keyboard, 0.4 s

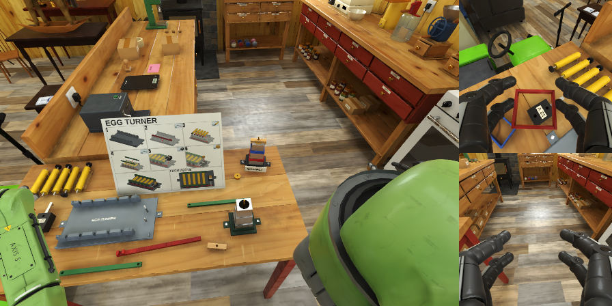R 545 605 482, -5 42 91, 100 0 6, 69, tips 18 -43 146, 18 43 146, -18 43 146, -18 -42 146. L -663 590 324, -69 64 34, 45 1 89, 55, tips 18 35 147, 18 -35 147, -18 -38 147, -18 37 147. Base. Camera 734, 0 73 68, 100 0 0

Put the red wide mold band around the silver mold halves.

L> d74 r63 w3 e9 middle 0 2 0 ring 0 -1 -1
